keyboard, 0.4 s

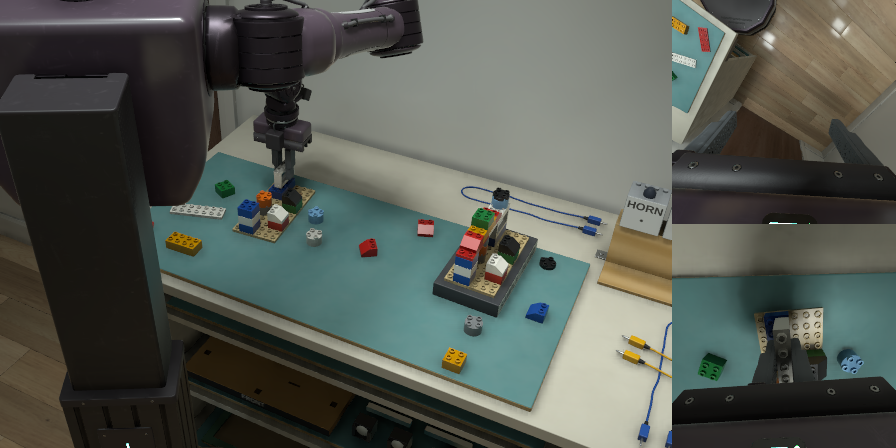R -101 920 1394, 0 100 0, 92 0 -40, 15. L -683 535 1321, 0 100 0, -100 0 -5, 110. Base. Camera 991, 0 60 80, 100 -1 0

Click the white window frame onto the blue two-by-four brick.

R> d1 f9 q1 x15
